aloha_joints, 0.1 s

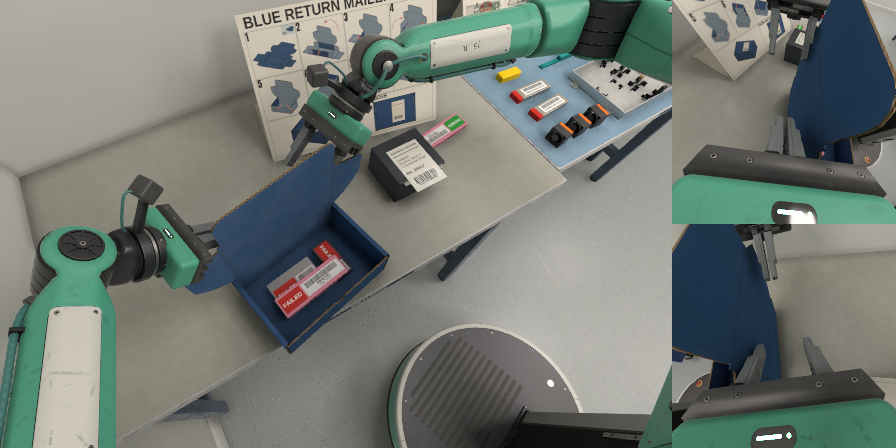R joints 72 25 -82 82 -76 46 -41, 665 55 180, 7 76 -65, 100 -10 0, 56. L joints 78 47 -90 74 135 -66 -84, 672 218 184, -7 -76 -64, -100 10 0, 4. Torso joints 688. Base. Camera 392 295 690, 29 -35 -89, -75 -66 2
[1.365, 0.820, -1.570, 1.299, 2.361, -1.152, -1.466, 0.04, 1.255, 0.437, -1.430, 1.436, -1.332, 0.798, -0.717, 0.51, 0.688, 0.000, 0.000, 0.000]

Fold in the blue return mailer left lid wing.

[1.364, 0.815, -1.568, 1.291, 2.362, -1.156, -1.468, 0.07, 1.256, 0.439, -1.429, 1.438, -1.331, 0.800, -0.716, 0.51, 0.688, 0.000, 0.000, 0.000]
